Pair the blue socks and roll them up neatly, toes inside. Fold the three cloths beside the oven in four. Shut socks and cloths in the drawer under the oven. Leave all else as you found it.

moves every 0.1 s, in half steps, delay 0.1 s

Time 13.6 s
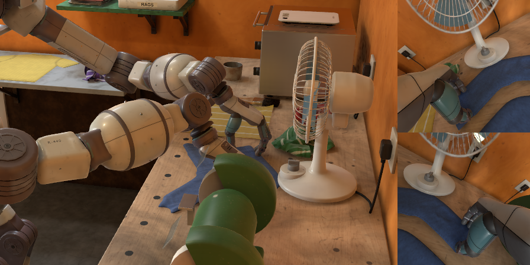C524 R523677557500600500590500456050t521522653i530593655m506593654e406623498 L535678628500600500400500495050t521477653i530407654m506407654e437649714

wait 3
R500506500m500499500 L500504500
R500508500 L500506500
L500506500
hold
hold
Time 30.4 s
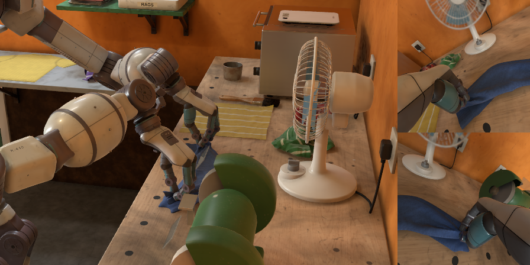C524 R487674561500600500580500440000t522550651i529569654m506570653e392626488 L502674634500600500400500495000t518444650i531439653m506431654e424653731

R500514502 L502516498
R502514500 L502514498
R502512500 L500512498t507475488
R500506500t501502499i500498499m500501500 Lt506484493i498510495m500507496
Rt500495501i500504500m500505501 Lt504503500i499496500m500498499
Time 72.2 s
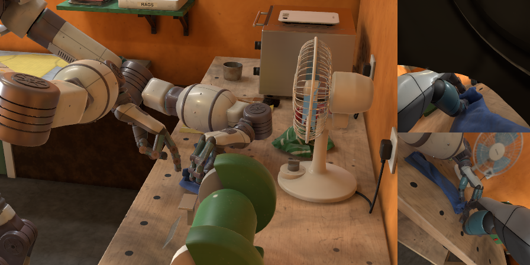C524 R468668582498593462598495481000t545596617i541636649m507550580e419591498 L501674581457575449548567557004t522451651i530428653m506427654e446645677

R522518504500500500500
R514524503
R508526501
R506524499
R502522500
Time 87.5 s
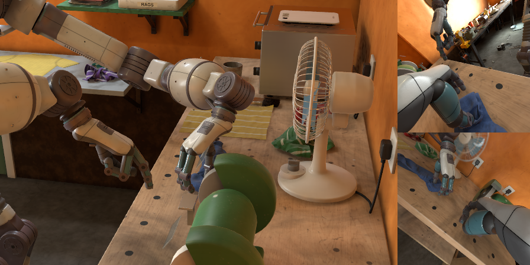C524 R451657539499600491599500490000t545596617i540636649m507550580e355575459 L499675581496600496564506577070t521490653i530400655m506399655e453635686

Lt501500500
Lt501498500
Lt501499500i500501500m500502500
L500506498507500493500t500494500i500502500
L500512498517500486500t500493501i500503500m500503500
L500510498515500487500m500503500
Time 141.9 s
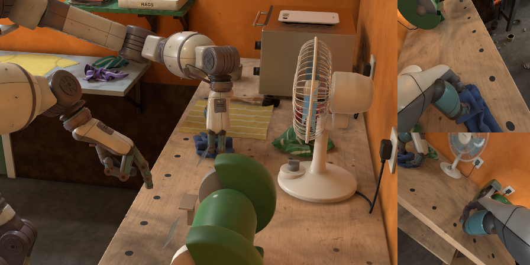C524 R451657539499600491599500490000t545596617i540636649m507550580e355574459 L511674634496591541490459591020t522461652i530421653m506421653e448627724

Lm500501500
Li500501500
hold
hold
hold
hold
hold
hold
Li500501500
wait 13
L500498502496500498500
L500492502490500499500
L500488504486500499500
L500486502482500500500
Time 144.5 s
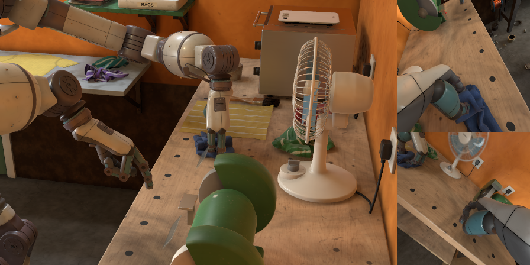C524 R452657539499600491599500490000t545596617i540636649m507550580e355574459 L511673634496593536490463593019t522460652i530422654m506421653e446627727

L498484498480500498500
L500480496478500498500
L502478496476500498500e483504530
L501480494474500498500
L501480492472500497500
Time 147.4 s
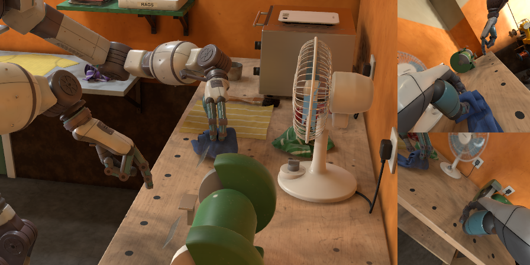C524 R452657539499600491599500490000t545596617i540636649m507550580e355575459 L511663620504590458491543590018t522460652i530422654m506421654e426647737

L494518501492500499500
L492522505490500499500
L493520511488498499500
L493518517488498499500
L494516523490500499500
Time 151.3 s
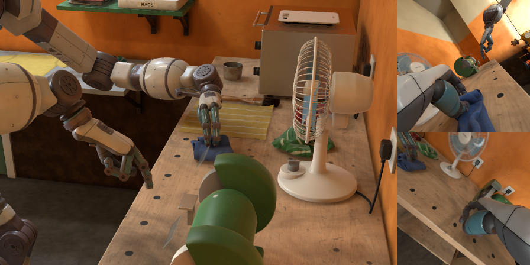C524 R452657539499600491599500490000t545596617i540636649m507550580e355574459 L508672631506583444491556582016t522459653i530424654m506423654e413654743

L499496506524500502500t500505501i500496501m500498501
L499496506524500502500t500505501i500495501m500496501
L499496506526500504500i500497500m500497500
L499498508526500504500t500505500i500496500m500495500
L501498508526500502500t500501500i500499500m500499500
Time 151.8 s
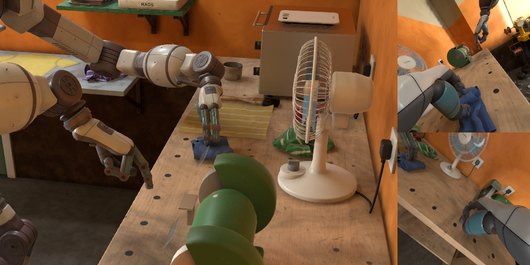C524 R452657539499600491599500490000t545596617i540636649m507550580e355574459 L508672634504594466490535593031t522467653i530416655m506417655e420645747

L499498508526500504500t500503500i500497500m500497500
L499496510526500504500i500498500
L499498510526500502500t500505500i500495500m500495500e530466499
L499498508526500502500t500502500i500499500m500499500
L501498508526500504500t500504500i500497500m500497500
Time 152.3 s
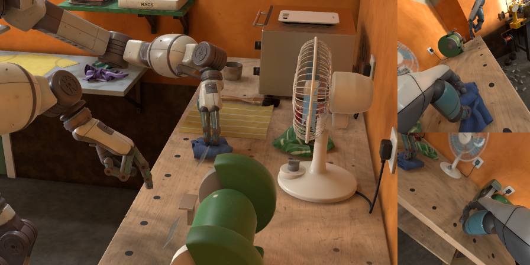C524 R452657539499600491599500490000t545596617i540636649m507550580e355575459 L507671638502599490489510599040t521472653i530412655m506412655e428636746

L500494504520502504500t500502500i500499500
L500484500510502501500t500505500i500495500m500495500
L500476498t500502500i500499499m500498499
L500474500t500504500i500496500m500496500
L499476494502500500500t500502500i500499500m500499500
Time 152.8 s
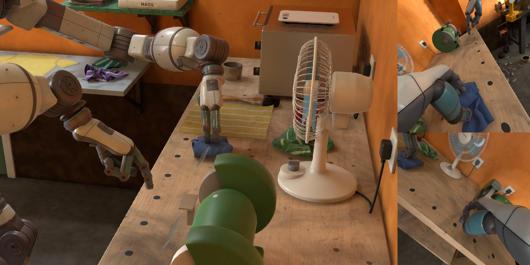C524 R452657539499600491599500490000t545596617i540636649m507550580e355575459 L507667639500600499490501599048t521476653i530408654m506408654e432633745

L501482486504500502500t500505500i500496500m500496500
L502486480506500501500t500502500i500498500m500498500
L502488482506500501500t500505500i500495500m500495500
L502486480506500499500t500502500i500498500m500498500
L502486480506500499500t500504500i500496500m500496500
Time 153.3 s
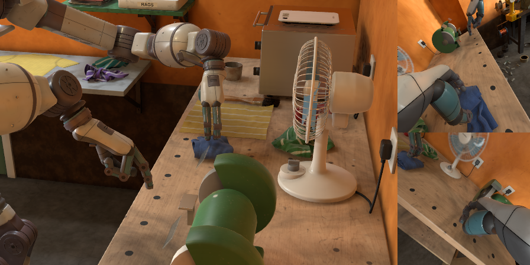C524 R452657539499600491599500490000t545596617i540636649m507550580e355575459 L508663634500600505490495599059t521481653i530403655m506402655e437631740

L501490486t501506500i500494500m500495500
L501494494502500500500i500495500m500495500
Lt500503500
Lt500501500
hold
hold
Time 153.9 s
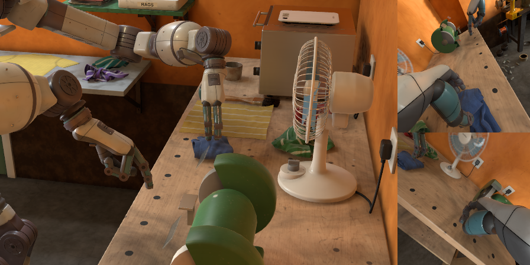C524 R452657539499600491599500490000t545596617i540636649m507550580e355575459 L508661633500600507490493599070t521487653i530397655m506397655e438630738

L501502492502500502500t500502500i500498500m500498500
L500504482504500502500
L502508474506500499500
L503512472506500499500
L503518472506500501500
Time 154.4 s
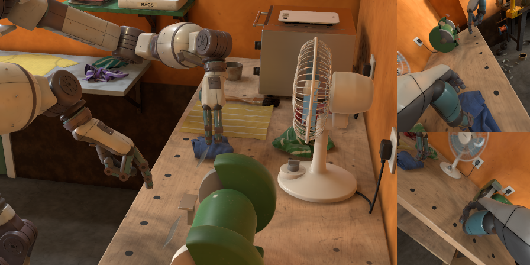C524 R452657539499600491599500490000t545596617i540636649m507550580e355575459 L508663628499599511490489599073t521489653i530396655m506395655e441630733

L503524472508500501500
L502532478508500499500
L500534482508500499500
L501534490508500501500
L501530492508500501500
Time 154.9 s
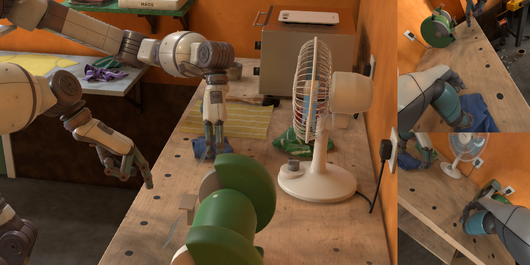C524 R452657539499600491599500490000t545596617i540636649m507550580e355575459 L509671623498598518490482598073t521489653i530396655m506395655e444632726

L502526498506500499500
L500520498504500500500t500498500i500502500m500502500
L498512500504500500500t500497500m500501500
L498504502t500495500i500503500m500502500
L500502504504500500500t500497500m500503500
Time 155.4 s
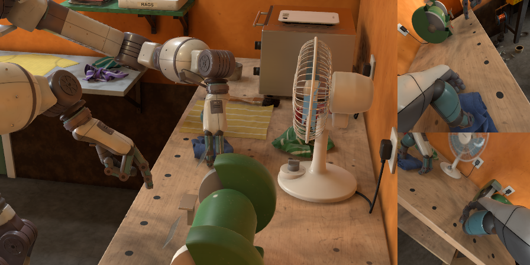C524 R451657539499600491599500490000t545596617i540636649m507550580e355574459 L509675623498597522490478597070t522487653i530397655m506396655e444633724

L500502504t500496500i500505500m500505500
L500504504504500502500t500496500i500505500m500505500e504490502
L501504506504500502500t500496500i500505500m500505500
L501502506504500500500t500496500i500505500m500505500
L500502504504500500500t500496500i500505500m500505500
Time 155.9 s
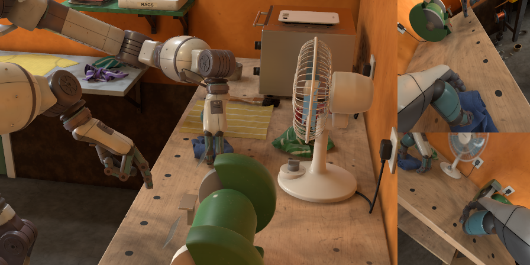C524 R451657539499600491599500490000t545596617i540636649m507550580e355574459 L509676624497597525490474596059t522483653i530404655m506404655e445631724

L500504504506500501500t500496500i500505500m500504500
L500504504t500496500i500505500m500504500
L500502504504500500500t500496500i500504500m500504500
L499502506504500500500t500495500i500504500m500505500
L498502504504500500500t500495500i500504500m500504500
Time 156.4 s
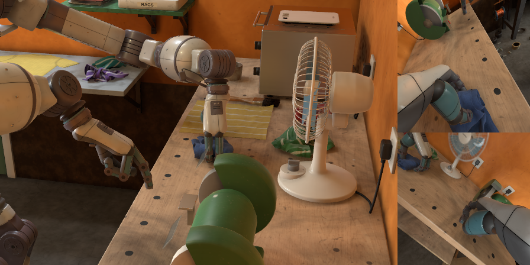C524 R452657539499600491599500490000t545596617i540636649m507550580e355574459 L509676625497596529490471595047t522478653i530411655m506411655e446630724

L500502504504500500500t500495500i500504500m500504500
L500500500t500495500i500503500m500503500
L502496496498500500500t500495500i500504500m500504500
L502494496494500501500t500494500
L500494496494500501500t500494500i500504500m500504500
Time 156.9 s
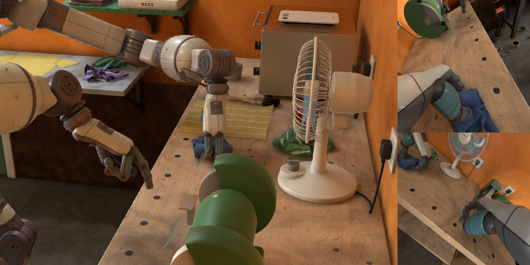C524 R452657539499600491599500490000t545596617i540636649m507550580e355574459 L509675625497596529490471595035t522472654i530417655m506417655e446630724

L500496496496500500500t500493500
L502496496496500498500t500493500i500504500m500504500
L502494496496500498500t500493499
L500494496496500500500i500503499
L500498496496500500500t500493498i500505499m500503499
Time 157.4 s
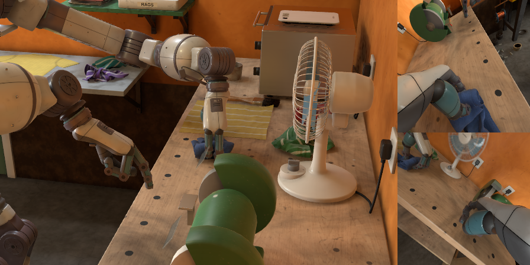C524 R452657539499600491599500490000t545596617i540636649m507550580e355574459 L509673624497597525490475596023t522464653i530421654m506421655e446631724

hold
L500500500
Lt500496499
hold
Lm500501500
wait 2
Li500502500m500501500
hold
Lm500502499
Lt500496499i500502499
hold
Lm500501500
hold
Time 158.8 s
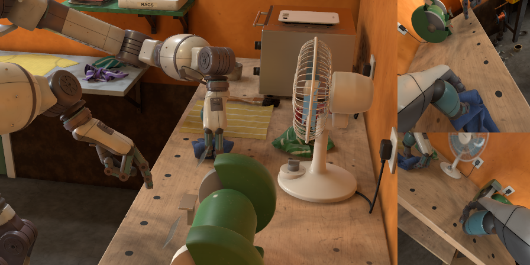C524 R452657539499600491599500490000t545596617i540636649m507550580e355574459 L509673624497597524490475596016t522460652i530425654m506424654e445631724

hold
L498490498498500500500
L497480494496500500500
L493474489492500499500
L488474483490500499500
L484476477490500499500
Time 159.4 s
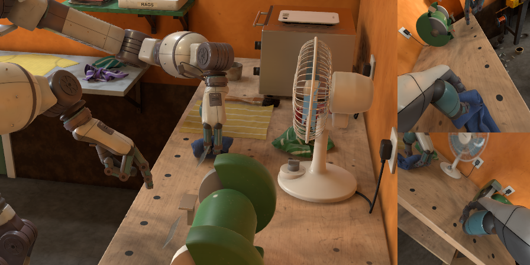C524 R452657539499600491599500490000t545596617i540636649m507550580e355574459 L507669621498598519490481598015t522460652i530425654m506424654e445631725

L481478470490500499500
L477482464490500499500t500497500
L474484458488500499500
L474488454486500499500
L471492450486500499500t500497499i500502500m500501500
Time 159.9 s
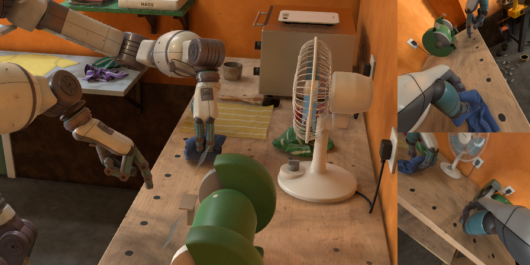C524 R452657539499600491599500490000t545596617i540636649m507550580e355574459 L501664610499600509489491599014t522459653i530425654m506424654e444634723

L471494448484500499500i500503500m500502500
L473494446484500497500t500497499
L473496444484500497500
L473498442484500499500t500496499
L475500442484500499500e492522481
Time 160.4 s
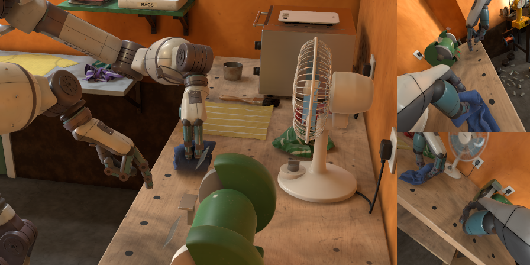C524 R452657539499600491599500490000t545596617i540636649m507550580e355574459 L494663595500600494489506599013t522459652i530426654m506425654e442641718

L477500440484500497500i500503499e492522479
L481500440482500498500e492526475
L483502441482500498500
L485502443484500497500
L487500445486500499500
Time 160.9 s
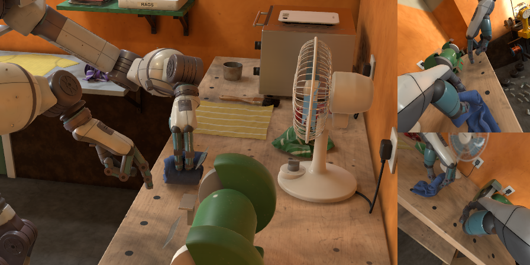C524 R452657539499600491599500490000t545596617i540636649m507550580e355575459 L489663578502598479490521597013t522459652i530426654m506425654e440647711

L489502447486500499500
L491502449486500497500
L494502452488500497500
L496500458488500499500
L499502462490500499500
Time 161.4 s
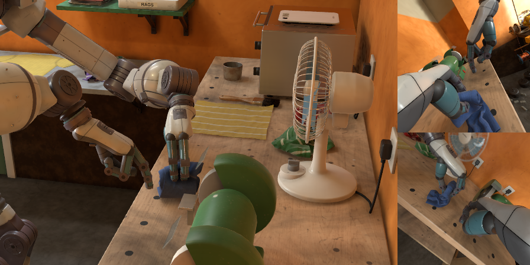C524 R452657539499600491599500490000t545596617i540636649m507550580e355574459 L487663563503595468490532594013t522459652i530426654m506425654e438653703

L501502466492500499500
L501500470492500499500
L500500476492500499500
L501502486
hold
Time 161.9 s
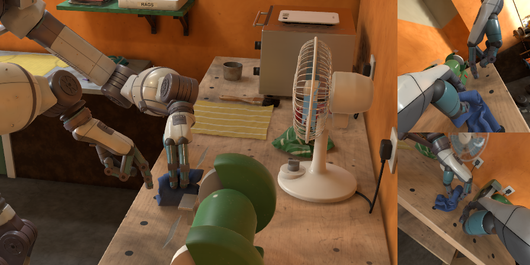C524 R452657539499600491599500490000t545596617i540636649m507550580e355575459 L487663556504592462490538592013t522459652i530426654m506425654e437655698

hold
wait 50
L500502498498500500500
L500506498496500500500
L500510496494500499500
L500512496492500499500
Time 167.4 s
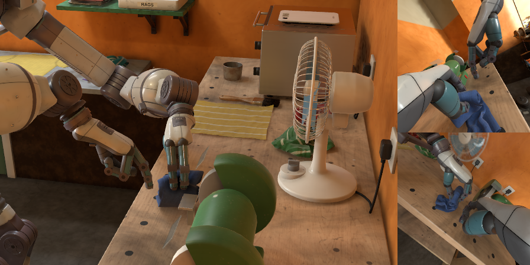C524 R452657539499600491599500490000t545596617i540636649m507550580e355575459 L487664555504591460490540591013t522459652i530426654m506425654e436656698

L498516498492500499500
L496518500490500499500
L497518506490500499500
L497516514490500499500
L498512520488498499500
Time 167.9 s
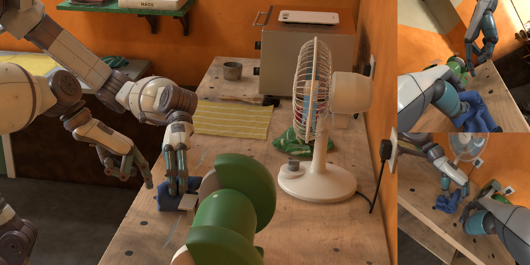C524 R452657539499600491599500490000t545596617i540636649m507550580e355575459 L486668556505588452491548587013t522459652i530426654m506425654e430661700

L496510522488498499500
L496508522488500499500
L498506522488500497500
L498508520490500499500
L498508520492500499500
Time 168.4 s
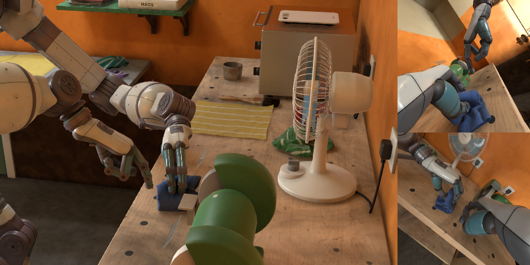C524 R452657539499600491599500490000t545596617i540636649m507550580e355575459 L485670561507582443491558581013t521459652i530426654m506425654e423666707

L500504518492500499500
L499504514492500501500
L499504510494502501500
L499504510496500498500
hold
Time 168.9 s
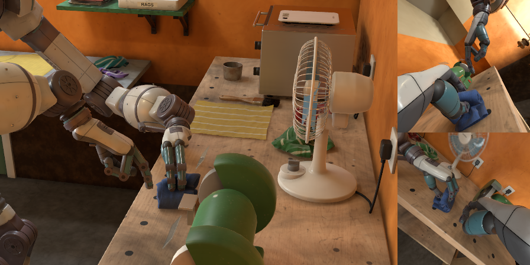C524 R452657539499600491599500490000t545596617i540636649m507550580e355574459 L485671565506578437492563577013t521459652i530426654m506425654e419668710

L498502502498500500500
hold
hold
hold
hold
hold
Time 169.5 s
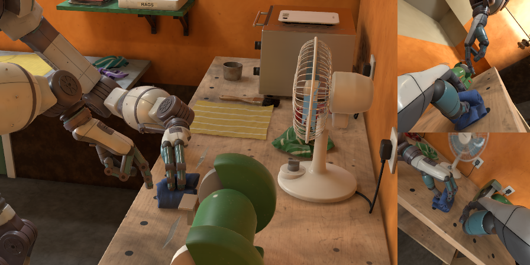C524 R452657539499600491599500490000t545596617i540636649m507550580e355575459 L485672565507577436492564576013t521459652i530426654m506425654e418668710

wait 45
L501500506
L499498512
L499498514
L499498514
L499500514
L497500512502500500500
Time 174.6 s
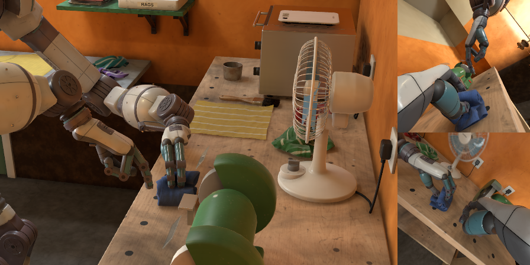C524 R452657539499600491599500490000t545596617i540636649m507550580e355575459 L485671569507577436492564576013t521459652i530426654m506425654e417668713

L499500510508500501500t500498500i500501500
L499498508514500503500t500501501i500498500m500498500
L499496508518500502500t500504501i500496500m500496500
L499498508518500502500t500502500m500498500
L501498508518502502500t500505500i500495500m500496500
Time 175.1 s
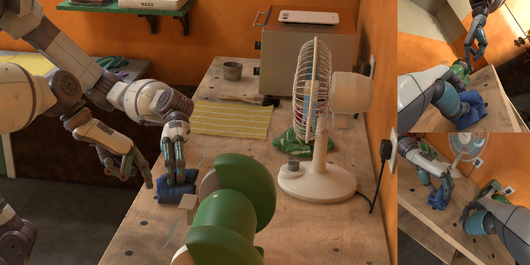C524 R452657539499600491599500490000t545596617i540636649m507550580e355574459 L484671572506583445491555583019t521462653i530423655m506422654e422663716

L499498508520502502500t500502500i500498500m500499500
L501496508520500502500t500504500i500496500m500496500
L499498506522500502500t500501500i500499500m500498500
L499498506524500502500t500504500i500496500m500495500
L499498506524500502500t500501500i500499500m500499500
